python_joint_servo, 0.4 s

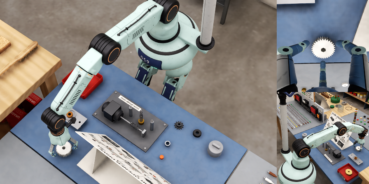R joints 3 69 44 1 59 -62, 667 -37 36, 1 1 -100, 52 85 1, 81, tips 0 -48 146, 42 24 146, -42 24 146. Torso joints 282. Base. Camera 1095 720 1711, -43 -33 -84, -60 80 0
arm.servo_j([0.056, 1.203, 0.767, 0.017, 1.034, -1.088])
arm.gripper.move(0.081)
arm.move_thumb(0.000, -0.048, 0.146)
arm.move_index(0.042, 0.024, 0.146)
arm.move_middle(-0.042, 0.024, 0.146)
torso.move(0.282)
base.move(0.000, 0.000, 0.000)

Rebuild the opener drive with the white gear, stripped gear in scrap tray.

arm.servo_j([0.053, 1.234, 0.747, 0.016, 1.021, -1.079])
arm.gripper.move(0.067)
arm.move_thumb(0.000, -0.041, 0.146)
arm.move_index(0.036, 0.021, 0.146)
arm.move_middle(-0.036, 0.021, 0.146)
